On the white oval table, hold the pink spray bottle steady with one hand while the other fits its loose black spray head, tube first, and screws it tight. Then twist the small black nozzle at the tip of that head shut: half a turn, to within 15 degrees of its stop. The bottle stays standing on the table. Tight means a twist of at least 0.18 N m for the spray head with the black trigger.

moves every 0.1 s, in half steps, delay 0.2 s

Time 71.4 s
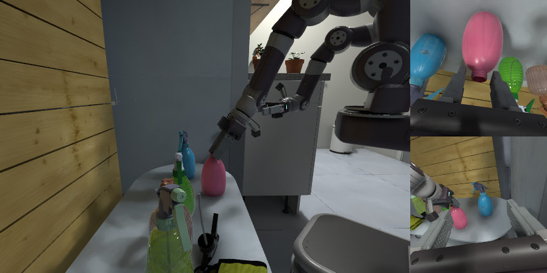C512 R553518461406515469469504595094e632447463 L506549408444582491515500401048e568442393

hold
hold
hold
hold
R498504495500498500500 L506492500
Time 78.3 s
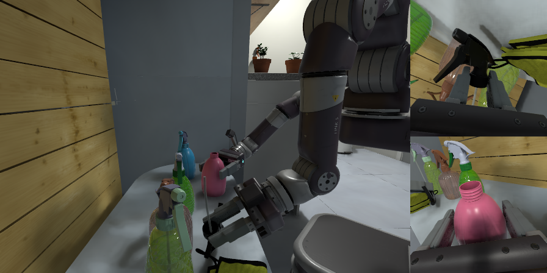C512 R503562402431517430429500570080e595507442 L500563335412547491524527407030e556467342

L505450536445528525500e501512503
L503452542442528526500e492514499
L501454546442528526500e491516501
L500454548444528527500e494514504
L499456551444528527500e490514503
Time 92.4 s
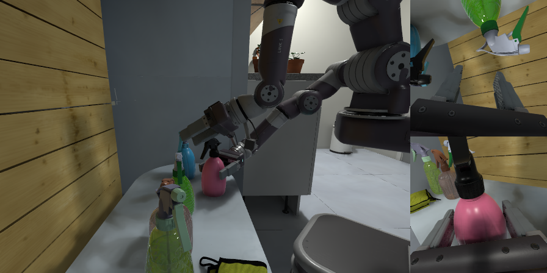C512 R503562402431517430429501570080e595507442 L487528383418554519459467415054e551432370

L525486529547442448500e529458525
L530490532541442452500
L525494525527458465500
L516500513512480481500
L512500509507488488500
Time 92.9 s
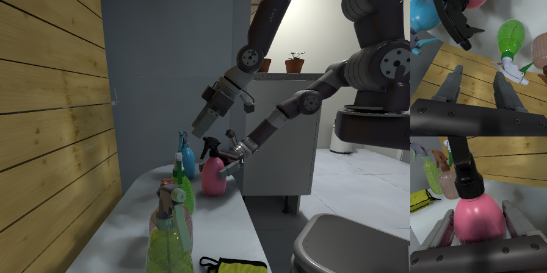C512 R503562402431517430429501570080e595507442 L493525391444582510511520403054e561419378

L510498508506488490500
L510498508506488491500
L510498508506488491500
L510498508506488490500
L509496510506488490500
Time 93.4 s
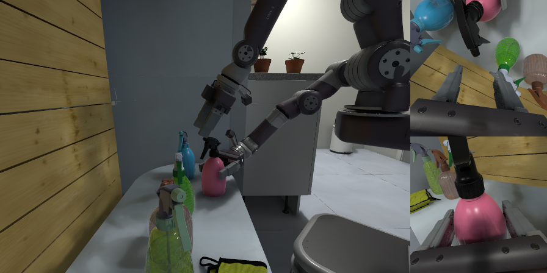C512 R503562402431517430429501570080e595507442 L495525392450586509524524406054e562418379

L510498513506488490500
L512500513506488490500
L517500516507476483500
L530502527511452468500
L538504539513434458500
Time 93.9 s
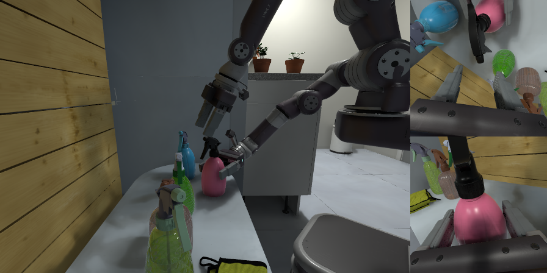C512 R503562402431517430429501570080e595507442 L498525396459591510539527412054e561417380

L540508546510428454500
L532512543504432458500
L522512530499444465500
L513508516496462477500
L508504507
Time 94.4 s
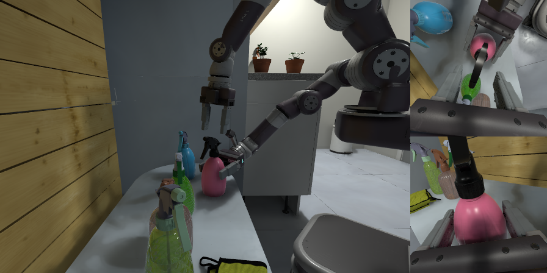C512 R503562402431517430429501570080e595507442 L506528406493600501588507453054e556420387

L503500503501496498500
hold
hold
L500522500500498500500e490520503
L497546501
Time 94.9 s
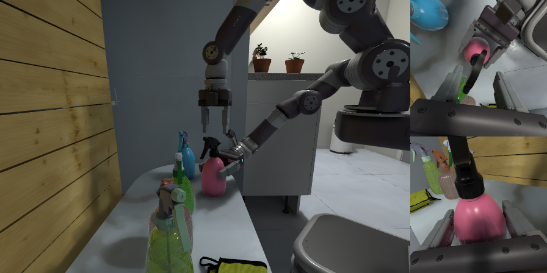C512 R503562402431517430429501570080e595507442 L507529407500600500593500464054e553423389

L497556501500498500500
L499556502
L502554501501498503500
L502546501
L503526499
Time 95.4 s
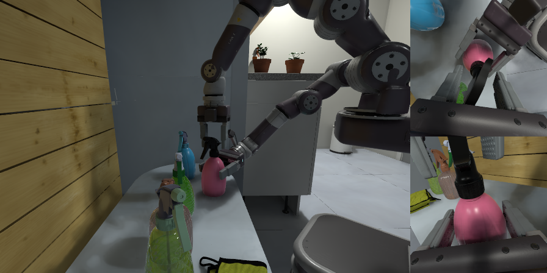C512 R503562403431517430429501570080e595507442 L506543407501600500594499465054e547430392

hold
L502498501500500500500
hold
hold
L503496499500500500493
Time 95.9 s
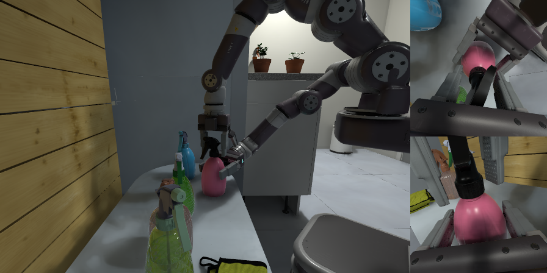C512 R503562402431517430429501570080e595507442 L506548407500600500594500466054e544434393

hold
L502498501500500500493
hold
L502498501499500502493
hold
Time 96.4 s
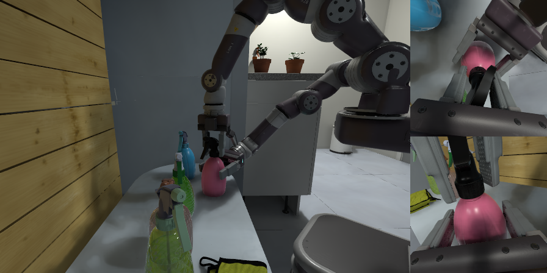C512 R503562402431517430429501570080e595507442 L506548407501600500594500466041e544434393

L503496499500500500493
hold
L501498498500500500493
hold
L502498501500504500493
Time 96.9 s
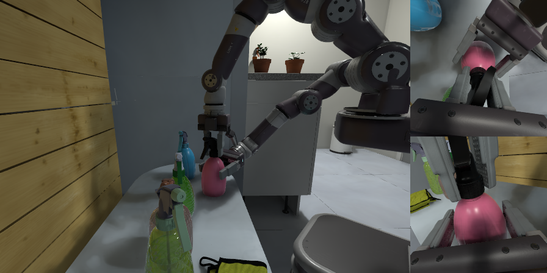C512 R503562402431518430429500570080e595507442 L506548407500600500594500466031e544434393

L502498501500528500500
L502498501500556500500
L502498501500580500500
L502498501503596499500
L502498501503604499500
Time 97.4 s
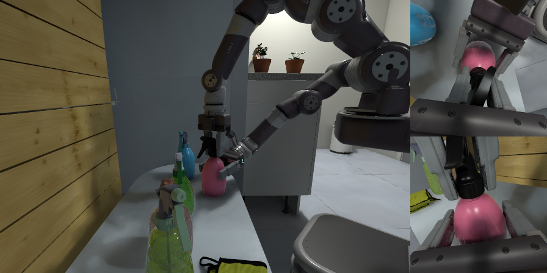C512 R503562402431517430429501570080e595507442 L506548407500600500580500440031e544434393

L503498499500604500500
L502498501500604500500
L502498501501604498500
L502498501501606498500
L503498499503604499500
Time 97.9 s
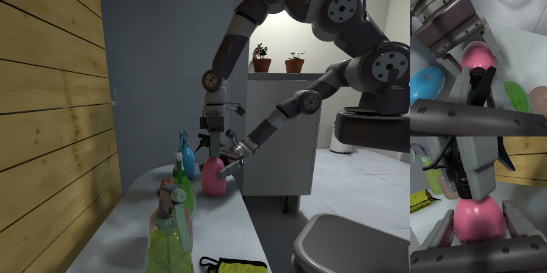C512 R503562403431517430429501570080e595507442 L506548407500600500494500400031e544434393

L502498501503604499500
L502498501501604498500
L502498501501604498500
L502498501501602498500
L502498501501604498500
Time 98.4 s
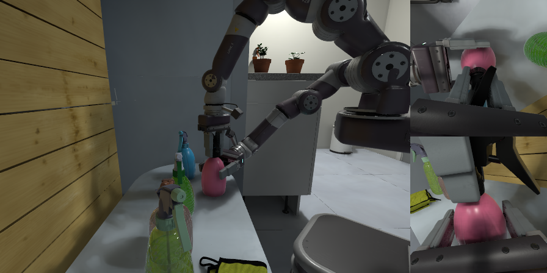C512 R503562403431517430429501570080e595507442 L506548407499600500413499451031e544434393

L504498501501604498500
L504498501501602498500
L504498500501604498500
L503498499499604497500
L503498499499602497500
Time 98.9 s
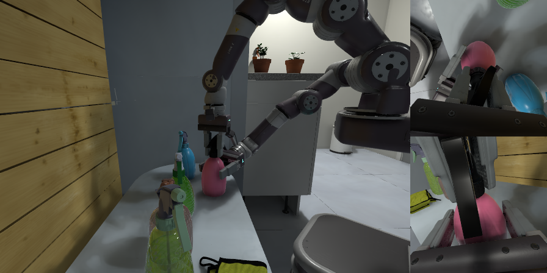C512 R503562403431517430429501570080e595507442 L506548407499600500412499547031e544434393

L502498501499604497500
L503498499499602497500
L503498499498588499500
L503498499500566500500
L503498499498540499500
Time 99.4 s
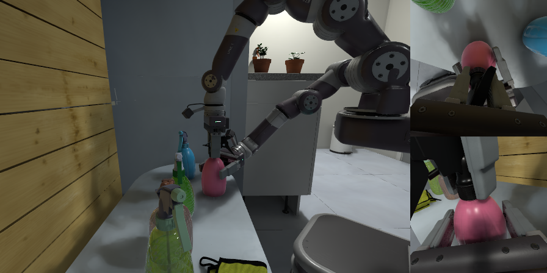C512 R503562402431517430429501570080e595507442 L506548407500600500496500600031e544435392

L503498499498514499500
hold
hold
hold
hold
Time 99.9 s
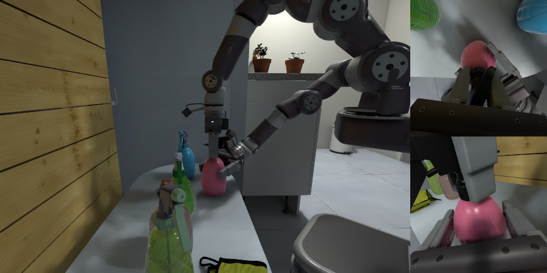C512 R503562402431517430429501570080e595507442 L506548407500600501514500599031e544435392

hold
hold
L503496499498500499514
hold
L503498499
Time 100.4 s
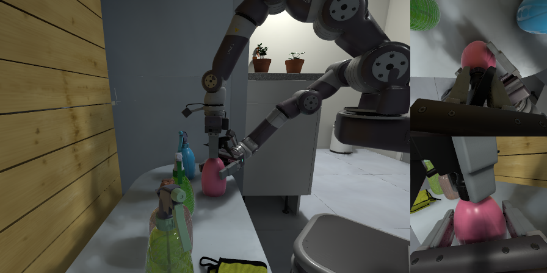C512 R503562402431517430429501570080e595507442 L506548407500600500514500599035e544435392

hold
L502486501
L502454501
L502426501500494500500
L500410500500482500500
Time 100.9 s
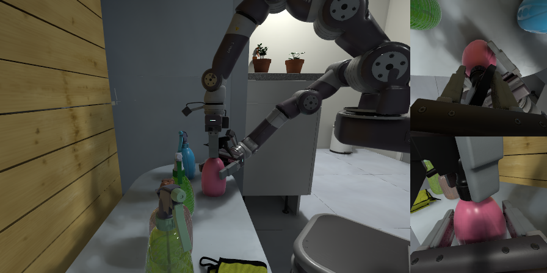C512 R503562403431517430429500570080e595507442 L506546407500600500514500599045e545434392

L500420500500460500500
L502452501500426500500
L502484501498402499500
L500496500498394499500
L502498501497394501500
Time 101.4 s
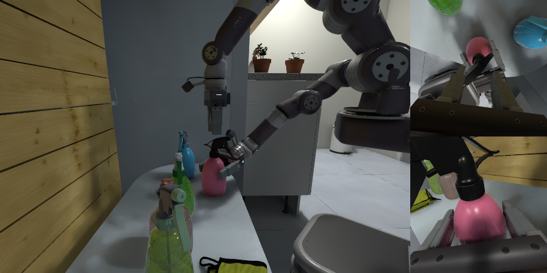C512 R503562402431517430429500570080e595507442 L506529407500600500471500596045e553424389

L503498499499392502500
L503498499499394502500
L502498501498394499500
L502496501498394499500
L503498499499392502500
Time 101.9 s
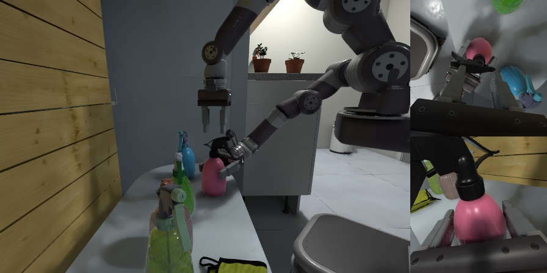C512 R503562402431517430429500570080e595507442 L506529407500600500403500525045e554424389

L503498499499394502500
L502498501500394500500
L502496501500392500500
L502498501498392499500
L502498501497394501500
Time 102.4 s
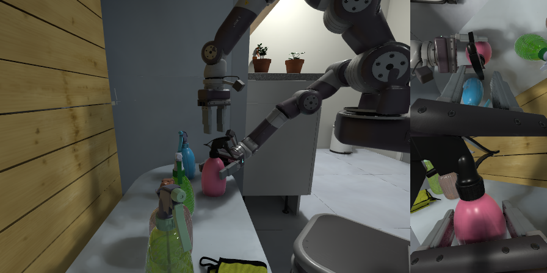C512 R503562402431517430429500570080e595507442 L506529407500600500428500431045e554424389

L503498499499394502500
L503496499499394502500
L502496501500392500500
L502498501500394500500
L503498499499394502500
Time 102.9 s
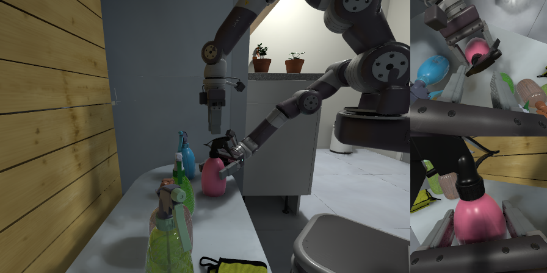C512 R503562402431517430429500570080e595507442 L506529407500600500522500403045e554424389

L502498501499394502500
L502498501500396500500
L502498501500394500500
L502496501497392501500
L502496501497392501500
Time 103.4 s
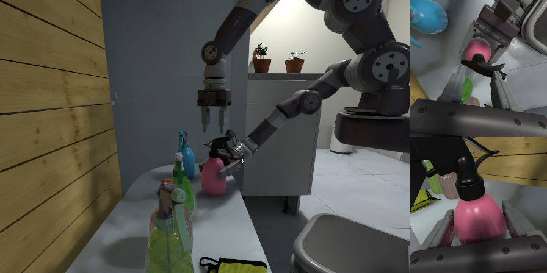C512 R503562402431517430429500570080e595507442 L506529407500600501595500468045e554425389

L503498499499394502500
L503502499499396502500
L502510501500394500500
L502522501500412500500
L503542499499456502500
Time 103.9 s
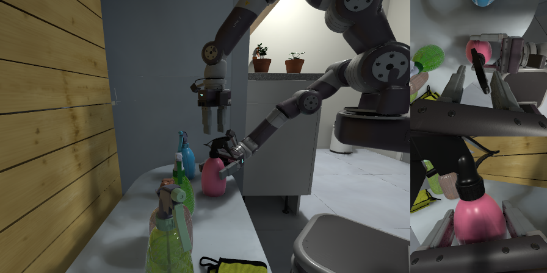C512 R503562402431517430429500570080e595507442 L506530407500600500577500564045e554425389

L503546499499488502500
L502526501
L502504501500500500500
hold
hold
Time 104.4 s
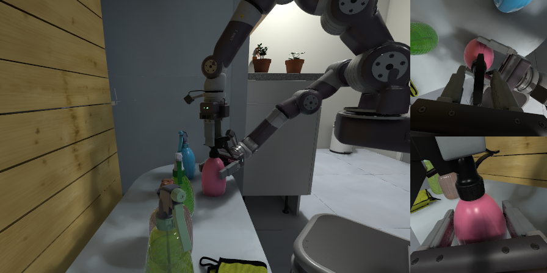C512 R503562403431517430429500570080e595507442 L506539407500600500554500584045e549429391

L503498499500502500493
hold
L503498499500500500493
hold
L502496501500500500493
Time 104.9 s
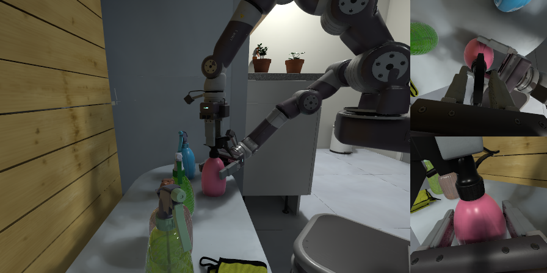C512 R503562402431517430429500570080e595507442 L506539407500600500554500584031e549429390

hold
L502498501499500502493
hold
L503498499500500500493
hold
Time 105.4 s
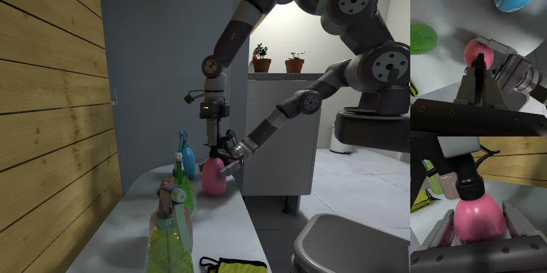C512 R503562402431517430429500570080e595507442 L506538407500600500554500584017e550429391

hold
hold
L502498501500508500494
L502498501500536500500
L502498501500566500500
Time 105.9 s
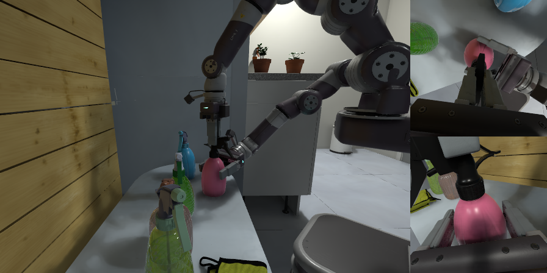C512 R503562402431517430429500570080e595507442 L506538407500600500555500584015e549429391

L503498499503588499500
L503498499503598499500
L502498501501604498500
L502498501501606498500
L504498500501606498500
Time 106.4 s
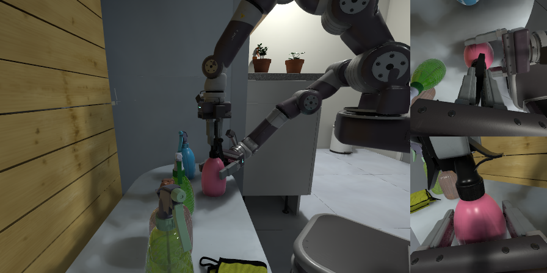C512 R503562402431517430429500570080e595507442 L506539407499600500597500525014e550429390

L503498499500604500500
L503498499500606500500
L502498501501606498500
L502498501501604498500
L503498499500606500500
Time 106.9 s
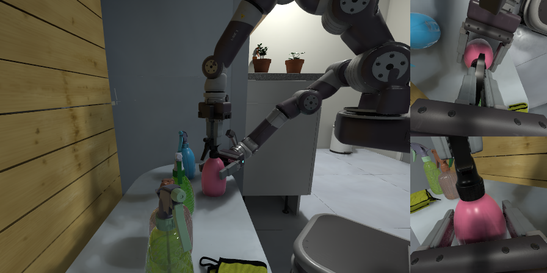C512 R503562402431517430429500570080e595507442 L506539407500600501572501431014e550429390

L503498499500604500500
L503498499501604498500
L502498501501604498500
L502498501500606500500
L503498499500606500500
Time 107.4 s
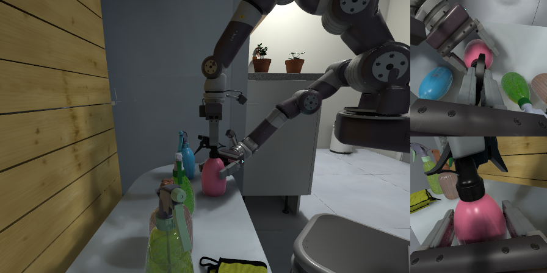C512 R503562402431518430429500570080e595507442 L506539407500600500481500402014e549430390

L503498499501606498500
L503498499501604498500
L503498499501602498500
L504498500500600500500
L504498501500592500500
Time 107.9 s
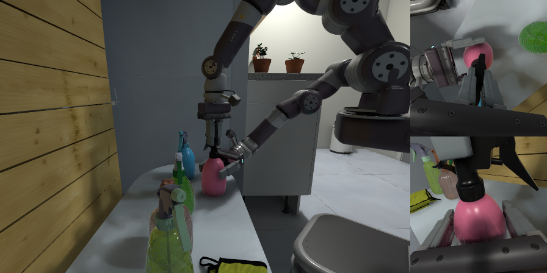C512 R503562402431518430429500570080e595507442 L506539407500600500406500465014e549430390

L502498501501570498500
L503498499501550498500
L503498499500540500500
L503498499500538500500
L503498499501536498500
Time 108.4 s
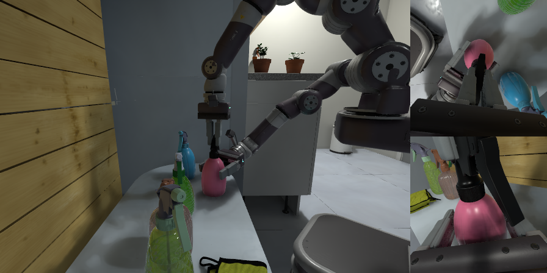C512 R503562402431517430429500570080e595507442 L506539407500600500405500532014e550430391

L503498499501536498500
L502498501500538500500
L502498501500538500500
L503498499500538500500
L503498499500532500500
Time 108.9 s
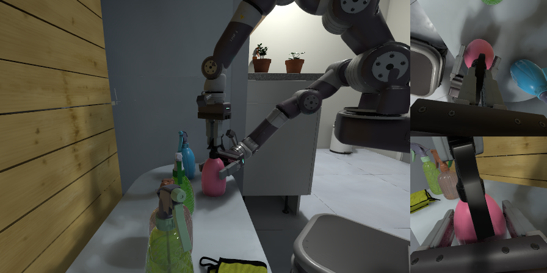C512 R503562402430517430429500571080e595507442 L506539407500600500422500562014e549430391

L504498500500518500500
L504498501500508500500
hold
hold
hold
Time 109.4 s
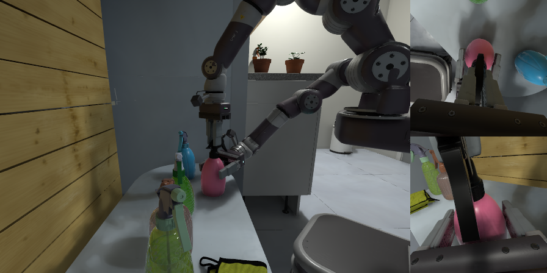C512 R503562403430517431430500571079e595506442 L506539407500600500433500575015e549430391

hold
hold
R503498497500496500504
hold
hold
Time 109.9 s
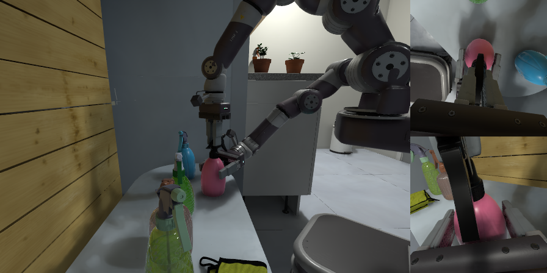C512 R503562403430517431430500571079e595506442 L506539407500600500433500575015e549430391

hold
hold
hold
hold
hold
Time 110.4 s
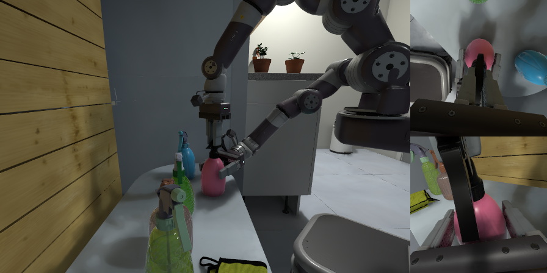C512 R503562403430517431430500571079e595506442 L506539407500600500433500575015e549430391

hold
hold
hold
hold
hold
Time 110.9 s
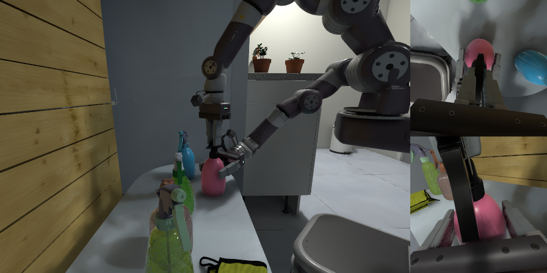C512 R503562403430517431430500571079e595506442 L506539407500600500433500575015e549430391

hold
hold
hold
hold
hold
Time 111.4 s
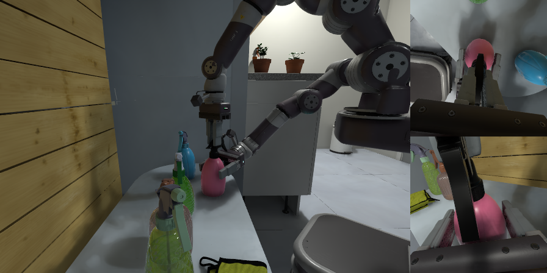C512 R503562403430517431430500571079e595506442 L506539407500600500433500575015e550430391

hold
hold
hold
hold
hold
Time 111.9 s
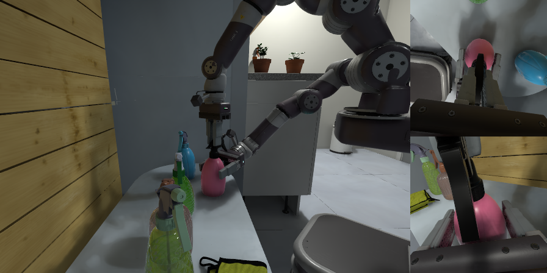C512 R503562403430517431430500571079e595506442 L506539407500600500433500575015e550430391

hold
hold
hold
hold
R503498497500496500515
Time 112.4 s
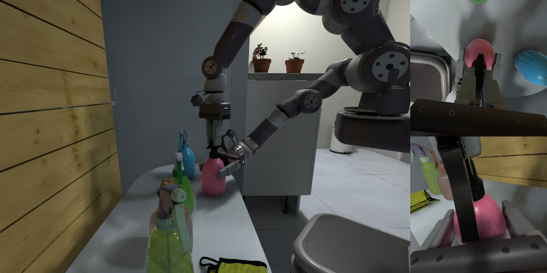C512 R503562403430517431430500571079e595506442 L506539407500600500433500575015e550430391

hold
hold
R513494512
R527492528
R541488542
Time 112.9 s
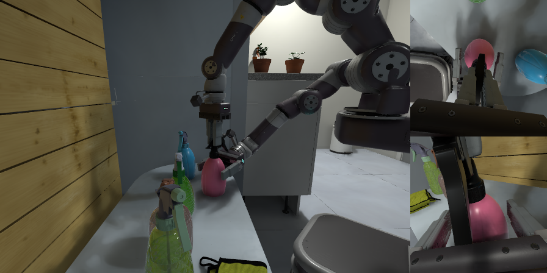C512 R504562403431517430429500570094e595506443 L506539407500600500435500576015e549430391

R552484549
R548466547489500489500
R537444543477504471500
R530428533469506460500
R526418526465508458500
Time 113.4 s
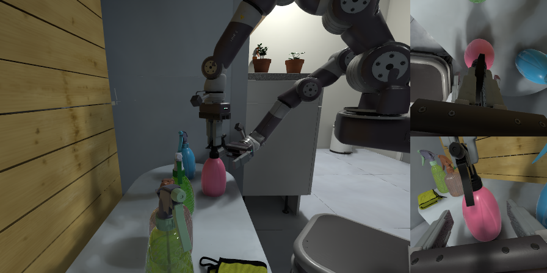C512 R515554416431519430431513571094e599490450 L506539407500600500435500576015e549430391

R525416523467508459500
R525418523467510459500
R523434522473510465500
R522452520482508475500
R516474513490504487500
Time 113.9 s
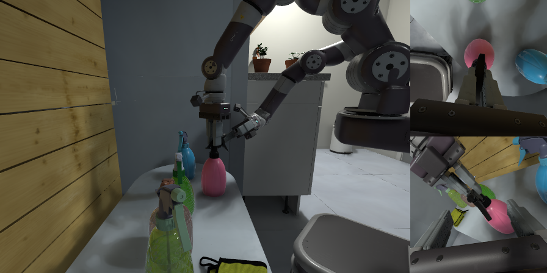C512 R521535422432523430449554567094e602470454 L506539407500600500435500576015e549430391

hold
R502496501
hold
R503498499500500500460
R499500493500500500460
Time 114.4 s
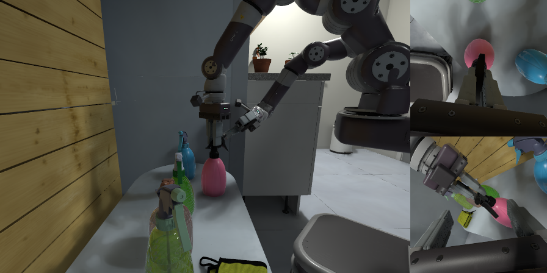C512 R524531424432524430456562564094e605463455 L506539407500600500435500576014e549430391

R490502483500502500460
R486502477500504500476
R484502476500504500500
R481504477
R482506480
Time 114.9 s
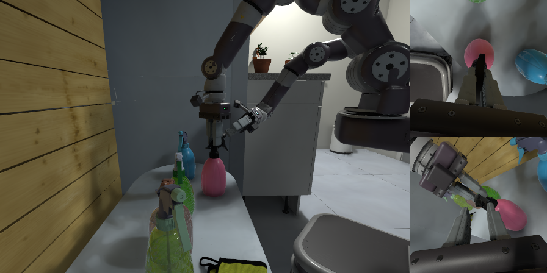C512 R521532420431524432457563565030e603464452 L506539407500600500435500576014e549430391

R482504480
R482506480
R487502484
hold
hold
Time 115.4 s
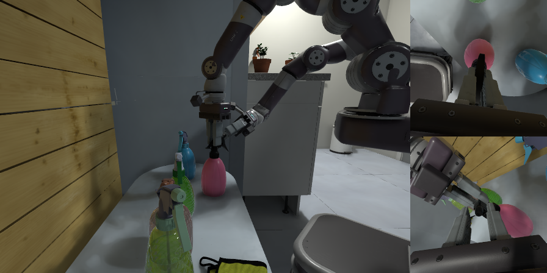C512 R515534414431524432457563565030e601468448 L506539407500600500435500576014e549430391

hold
hold
R502498501500500500470
hold
hold
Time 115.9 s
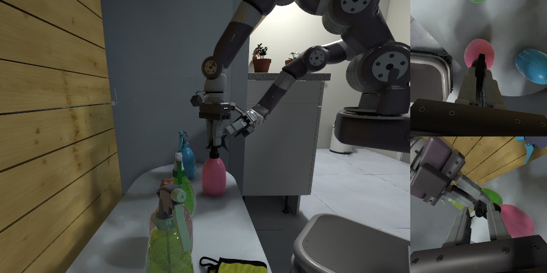C512 R515534414431524432457563565025e601468448 L506539407500600500435500576014e549430391

hold
R500498500499502497500
R500498500484506485500
R502498501468512468500
R502498501452518453500 L503498499
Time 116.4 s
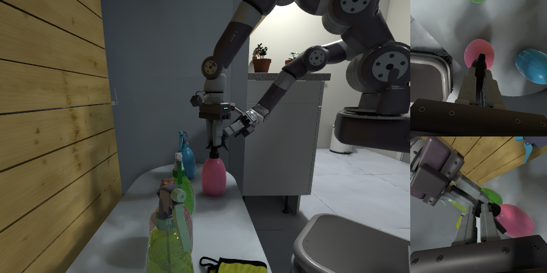C512 R515534414431525432460565564012e601468448 L506539407500600500435500576014e549430391

R502498501441522442500
R502498501438522439500
R500498500436522438500
R500498500436522438500
R502498501436522438500
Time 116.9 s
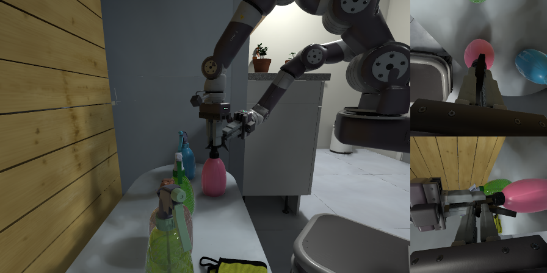C512 R515534414431525432517597518012e598466449 L506539407500600500435500576014e549430390

R502496501436522438500
R502496501437522436500
R500496500437522436500
R500496500436522438500
R502496501436522438500
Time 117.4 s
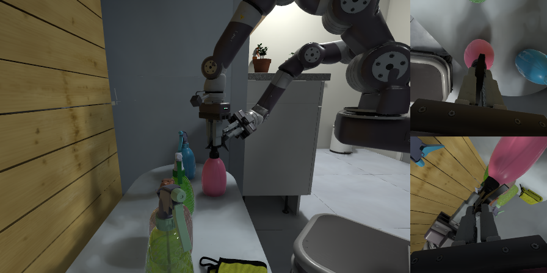C512 R515535414431525432563568462012e597465449 L506539407500600500434500575014e549430390

R500496500435522437500
R500496500436522438500
R500496500436522438500
R500494500443520443500
R499494502449518449500
